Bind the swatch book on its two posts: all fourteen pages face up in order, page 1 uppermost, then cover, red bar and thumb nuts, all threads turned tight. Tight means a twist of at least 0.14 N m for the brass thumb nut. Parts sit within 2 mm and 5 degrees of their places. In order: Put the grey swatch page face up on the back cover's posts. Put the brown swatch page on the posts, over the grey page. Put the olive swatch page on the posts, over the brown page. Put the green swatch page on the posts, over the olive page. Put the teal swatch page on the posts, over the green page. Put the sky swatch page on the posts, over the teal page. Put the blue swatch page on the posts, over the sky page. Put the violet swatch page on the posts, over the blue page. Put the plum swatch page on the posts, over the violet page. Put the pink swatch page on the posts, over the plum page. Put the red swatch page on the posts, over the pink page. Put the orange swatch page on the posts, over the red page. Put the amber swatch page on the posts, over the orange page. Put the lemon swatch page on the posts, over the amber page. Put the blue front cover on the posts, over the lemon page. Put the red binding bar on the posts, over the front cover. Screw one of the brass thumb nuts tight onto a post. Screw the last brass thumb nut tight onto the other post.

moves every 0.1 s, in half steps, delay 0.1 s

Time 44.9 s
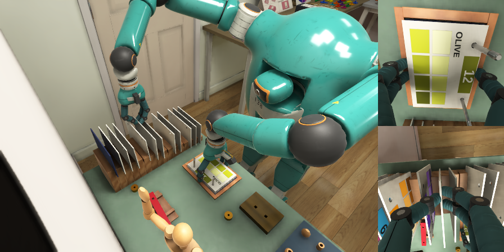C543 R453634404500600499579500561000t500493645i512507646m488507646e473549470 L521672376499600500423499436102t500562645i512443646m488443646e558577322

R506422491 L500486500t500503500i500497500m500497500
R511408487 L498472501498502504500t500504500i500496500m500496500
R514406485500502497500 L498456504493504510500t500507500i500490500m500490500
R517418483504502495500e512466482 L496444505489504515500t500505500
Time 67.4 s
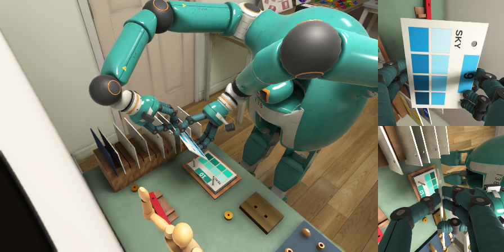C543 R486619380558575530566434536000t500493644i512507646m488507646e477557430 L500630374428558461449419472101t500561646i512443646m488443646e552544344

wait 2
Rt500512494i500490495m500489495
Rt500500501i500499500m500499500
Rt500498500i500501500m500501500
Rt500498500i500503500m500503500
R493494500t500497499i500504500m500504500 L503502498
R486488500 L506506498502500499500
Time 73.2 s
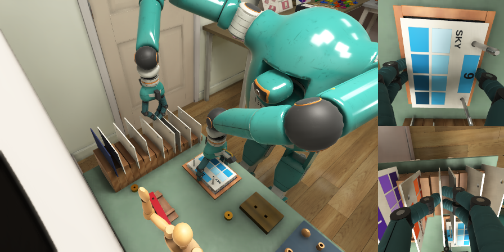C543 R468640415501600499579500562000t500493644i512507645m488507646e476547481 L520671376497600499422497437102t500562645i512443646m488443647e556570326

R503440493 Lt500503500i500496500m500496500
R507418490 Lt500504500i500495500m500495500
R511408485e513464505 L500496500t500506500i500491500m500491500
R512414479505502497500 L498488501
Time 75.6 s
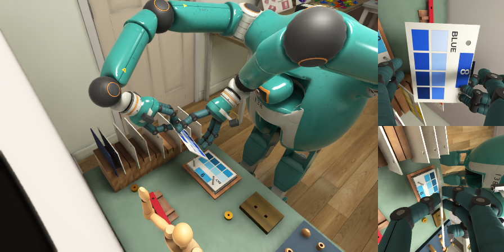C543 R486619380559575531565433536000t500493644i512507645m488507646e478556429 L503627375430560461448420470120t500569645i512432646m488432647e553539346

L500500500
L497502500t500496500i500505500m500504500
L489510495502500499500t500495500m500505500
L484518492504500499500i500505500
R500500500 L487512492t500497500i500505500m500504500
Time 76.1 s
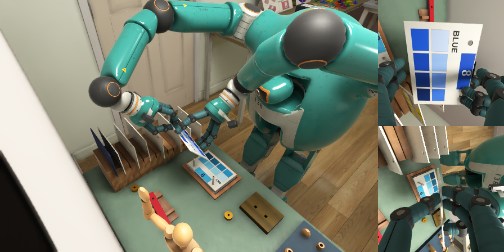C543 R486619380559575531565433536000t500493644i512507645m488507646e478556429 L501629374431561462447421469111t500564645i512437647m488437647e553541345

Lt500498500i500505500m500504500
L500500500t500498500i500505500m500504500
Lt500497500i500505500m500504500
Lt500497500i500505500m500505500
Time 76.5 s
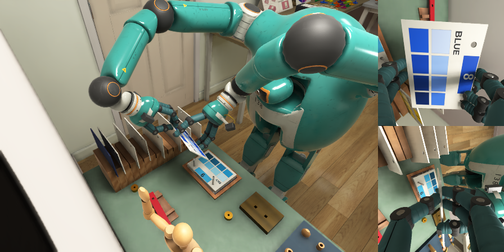C543 R486619380559575531565433536000t500493644i512507645m488507646e478556429 L500630374431561462447421469104t500562645i512442646m488441647e553542344

Lt500501500i500501500
Lm500505500
Lt500496501i500503501m500501500
Lt500492502i500505501m500502501
Lt500492501
Rt500518490i500486493m500485492 Li500506501m500504501
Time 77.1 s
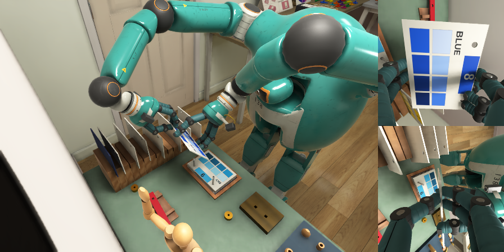C543 R486619380559575531565433536000t500493644i512507645m488507646e478556429 L500630374431561462447421469101t500561646i512443647m488443647e553542344

Rt500506497i500495498m500495498 Li500506500m500505500
Rt500499500i500501500m500501500
Rt500498500i500502500m500502500
Rt500497500i500503500m500503500
R493494500t500496500i500504500m500504500 L502502499
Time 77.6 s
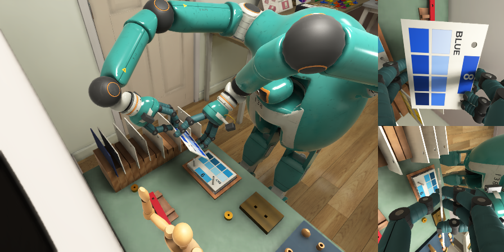C543 R486619380559575531565433536001t500490645i512509646m488509646e478556429 L500630374431561462447421469100t500561645i512444646m488443646e553542344

R483486500t500494500i500505500m500505500 L506506498502500499500
R469482505496500505500 L513512498504498492500e502498496
R456482514492498513500t500497501i500503501 L519518496508496487500e504500492
R447490525488494521500m500502501 L522522499512494479500e508502480
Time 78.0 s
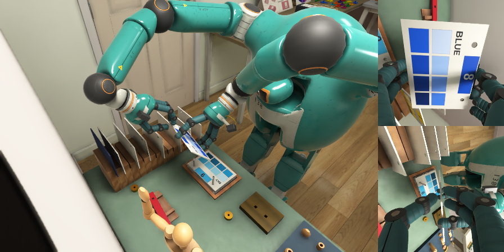C543 R482617380558576530566435537010t500485645i512513646m488513646e478555429 L502631373432564463445423467100t500561645i512444646m488443646e553542344

R444500535484492526500 L524524503517494473500e512500472
R440508540481492528500m500501500 L525524504521494471500e514500468
R440506540478492531500 L525524504522494469500e514504468
R441506542479492532500 L522524504521494468500
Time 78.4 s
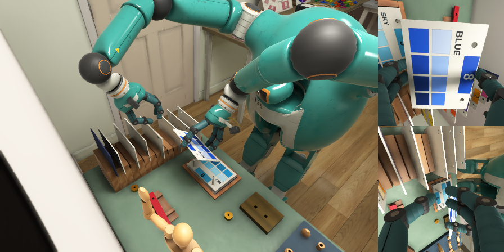C543 R468617388539590522576456548013t500484646i512515647m488515647e475547444 L508637374449581470433441455100t500561645i512444646m488443646e556542337

R441508542480492531500 L522524504520494469500
R441510542480492531500 L525524504521494471500
R442510539479492529500 L524524503521492471500
R449514536483492527500 L524524503521494468500
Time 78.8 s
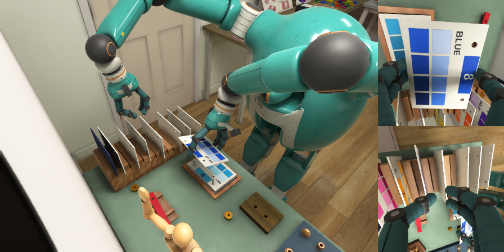C543 R454619397515598509580483557013t500484646i512515647m488515646e474543460 L514643375471594482424466444100t500561645i512444646m488443646e558546330

R458522530486494522500 L524526503520494469500
R472532520490496514500 L521528502519494472500
R485542510496498508500 L518532502517494476500
R495534503 L513536501511496485500e495532493
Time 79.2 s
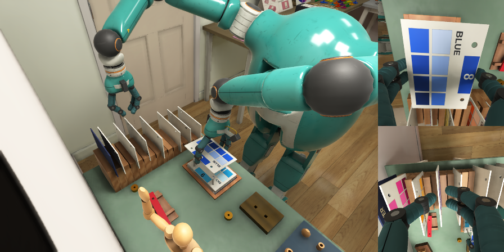C543 R446624403501600500579499562013t500484646i512515647m488515646e474545468 L519649376494600495423492437100t500561645i512444646m488443646e559555325

R500524500e499502496 L507540500504498492500
L503532500
L500522500
L500510500500500500500
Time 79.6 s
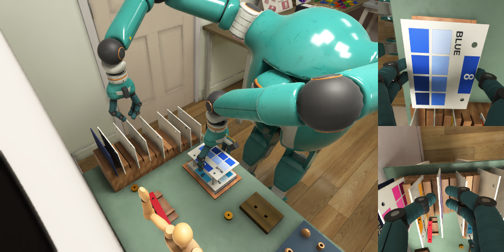C543 R446629403500600500579500562013t500484646i512515647m488515646e474546467 L521656376500600499423499436100t500561645i512444646m488443646e558558325

L500502500
hold
hold
R500506500 L500502500501500502500
R499512498 L500506500
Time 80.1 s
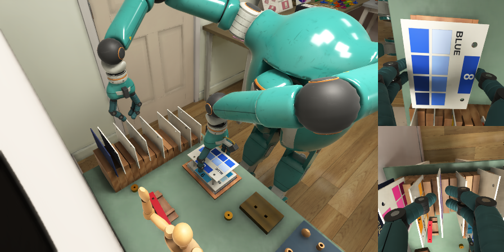C543 R446629403500600500579500561013t500484646i512515647m488515646e474546467 L521658376499600499423499436100t500561645i512444646m488443646e557559325

R497516500499500498500 L499510498500502503500
R497518500 L499512498
R500518500 L500512500501500502500
R503516500 L500512500
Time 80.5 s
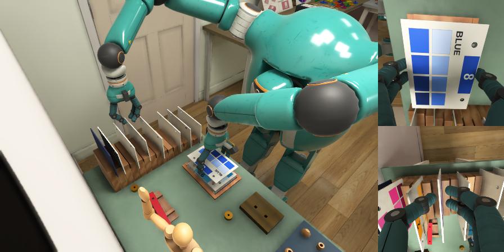C543 R445632402501600499579500562013t500484646i512515647m488515646e473547467 L520660376498600499423498437100t500561645i512444646m488443646e557560325

R503512500 L500510500
R500508500 L500508500
R500504500
hold
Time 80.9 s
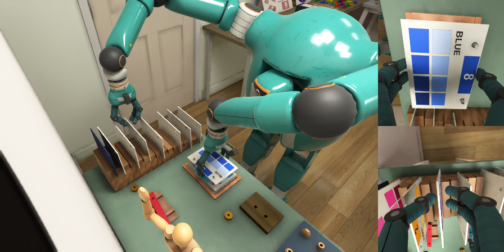C543 R446635403501600499579500561013t500484646i512515647m488515646e473548466 L520662376498600499423498436100t500561645i512444646m488443646e557562325

hold
Rt500504500i500495500m500497500
Rt500505500m500496500 L501504502
Rt500505500i500495500m500496500 L501512502
Rt500505500i500494500m500496500 L500520500
Rt500505500i500494500m500496500 L500530500
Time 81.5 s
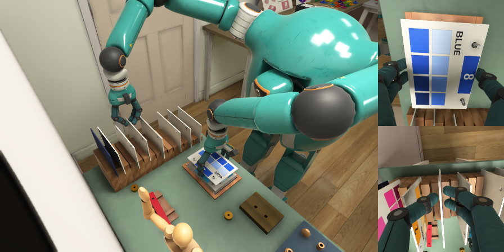C543 R446635403501600499579500561005t500489646i512510647m488511646e473548466 L521664376497600499423498437100t500561645i512444646m488443646e557564325

Rt500505500m500496500 L500534500
Rt500500499i500499499m500495500 L500528500
Rt500500499m500498500 L500518500
Rt500512495i500490496m500493497
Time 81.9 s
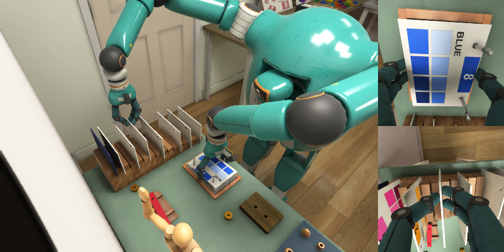C543 R446635403501600499579500561001t500490646i512508647m488508647e473548466 L521670376498600499423498437100t500561645i512444646m488444646e556568326

R500502500t500522489i500483492m500487493 L500506500
Rt500529483i500477489m500481490
Rm500481489
Rt500526484
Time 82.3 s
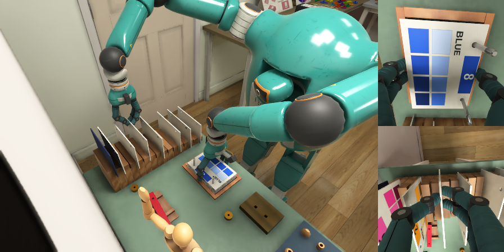C543 R446635403501600499579500561000t500493645i512507647m488507646e473548466 L521670376497600499423498437101t500562645i512444646m488444646e556568326

R500498500i500478488 Lt500495501i500504501m500503501
R500492500m500481490 Lt500498500i500501500m500501500
R499482498 Lt500501500i500499500m500499500
R504462495 Lt500502500i500498500m500498500
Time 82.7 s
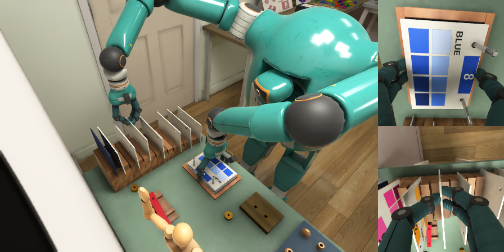C543 R446634403501600500579500561000t500493645i512507647m488507646e473548466 L521670376497600499423498437102t500562645i512444646m488443647e556568326

R507440490 L499496498t500503500i500497500m500497500
R515422480 L500486500t500504500i500496500m500495500
R524412471 L500472500498500504500t500507500i500489500m500490500
R530410466502502499500e515460480 L498458504494502509500t500504500i500491500
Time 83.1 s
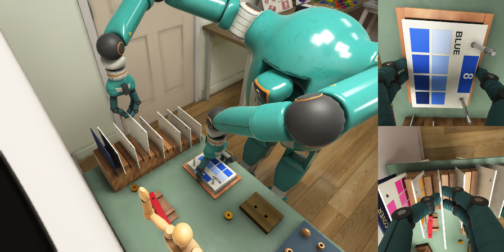C543 R448622400501600499579500562000t500493645i512506647m488507646e474544467 L521669376498600499423498437108t500565645i512441646m488440647e556568326

R532418465503502498500e516460471 L496446505490504514500
R538446468507502490500 L494440509485504520500m500499500
R545476470510504480500 L493436510481506526500
R550510474517506473500 L493438510480506527500e496438535
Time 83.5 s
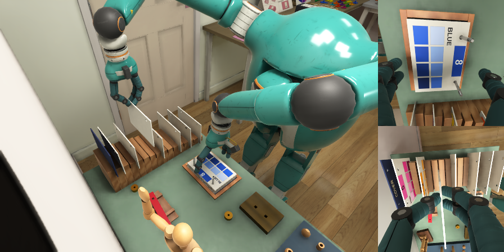C543 R455605393504600502580496560000t500493645i512506647m488507646e477536461 L519658377486599492422484439121t500570645i512432646m488432646e556557328

R553526475520508469500 L490436510478506528500
R556530475520508469500 L491438511479506529500
R556530475520508469500 L491438511481506528500
R556532475518508467500 L489440508480506527500
